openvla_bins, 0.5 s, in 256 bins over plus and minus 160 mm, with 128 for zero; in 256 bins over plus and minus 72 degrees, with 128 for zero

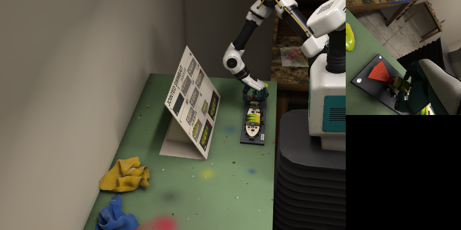R 359 -55 1920, 3 89 45, 98 5 -17, 17, tips 16 24 107, 17 68 108, 7 44 67, -10 41 59, -22 41 54. Base. Camera 1226, -5 -78 -63

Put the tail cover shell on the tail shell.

130 133 131 128 128 128 7 128 128 128 128 128 128 128 128 128 128 128 128 128 128 128 128 128 128
